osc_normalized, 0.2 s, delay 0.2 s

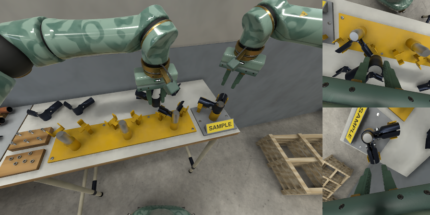R 542 -257 154, 11 -6 -99, 52 85 0, 25. L 461 17 149, 7 2 -100, -23 97 1, 32. Base. Head 0 50. Camera 171 -1 452, 64 0 -77, 0 -100 0

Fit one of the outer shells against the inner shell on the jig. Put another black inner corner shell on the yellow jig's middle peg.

[0.000, 0.000, 0.000, 0.000, 0.000, 0.000, 0.54, -0.006, -0.111, 0.003, 0.000, 0.000, 0.000, 0.56, 0.000, 0.000, 0.000, 0.000, 0.000]
